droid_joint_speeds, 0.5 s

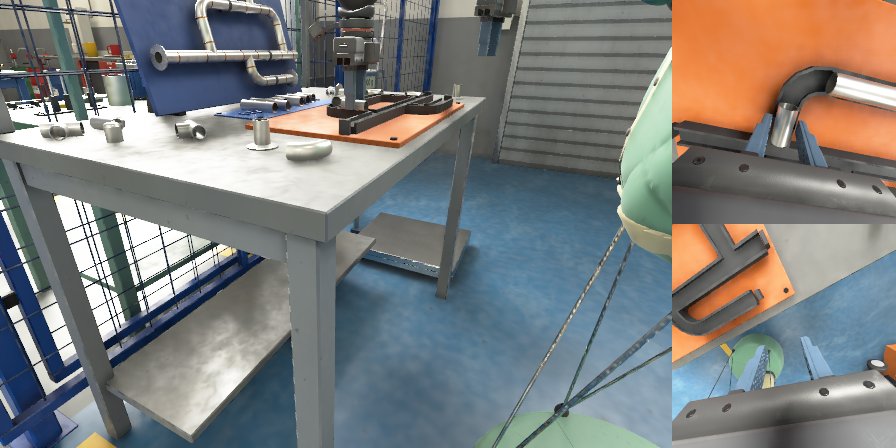R joints 136 87 -123 133 -80 97 52, 502 -450 942, 0 0 -100, -9 -100 0, 46. L joints 113 17 -115 110 106 -66 95, 646 -95 842, 0 0 -100, 17 -98 0, 34. Torso joints 505. Camera 182 568 943, 55 -72 -43, -79 -61 1

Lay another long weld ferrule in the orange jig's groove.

[-0.07, -0.20, 0.02, 0.06, 0.01, -0.18, 0.22, 0.58, 0.10, 0.05, 0.07, -0.01, 0.12, -0.10, 0.00, 0.69, -0.001]
